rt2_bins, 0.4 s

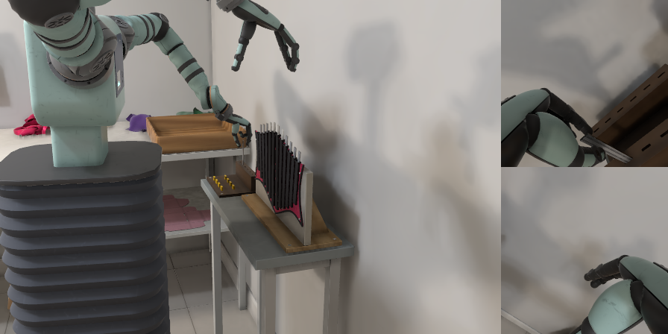R 359 -334 483, 0 0 -100, 100 0 0, 81, tips 13 -10 103, 18 89 104, 3 90 105. L 429 487 129, 9 2 -100, -96 -25 -9, 8, tips 12 -24 105, 13 -54 106, 6 -36 62. Base. Camera 201 -1249 581, 14 95 -29, 99 -15 0

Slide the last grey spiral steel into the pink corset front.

0 128 128 128 128 128 128 0 128 128 128 128 128 128 128 128 128 128 128 128 128 128 128 255 128 123 128 129 133 128 128 128 128 128 128 128
